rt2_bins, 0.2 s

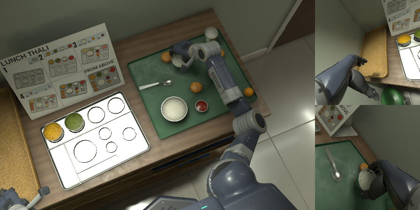R 577 -485 70, 0 -1 -100, 99 10 0, 65, tips 15 8 124, 21 88 126, 4 88 125, -13 84 122, -28 85 109. L 469 308 200, 0 0 -100, -97 -24 0, 96, tips 15 12 123, 21 -106 124, 4 -106 125, -13 -107 122, -28 -104 102. Base. Camera 121 19 1369, 26 -22 -94, -64 -77 0

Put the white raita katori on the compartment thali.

0 133 166 128 127 128 137 122 128 128 128 128 128 128 128 128 128 128 128 128 128 128 128 128 128 128 128 128 128 0 128 128 128 128 128 128 128 128 128 128 128 128 128 128 128 128 128 128
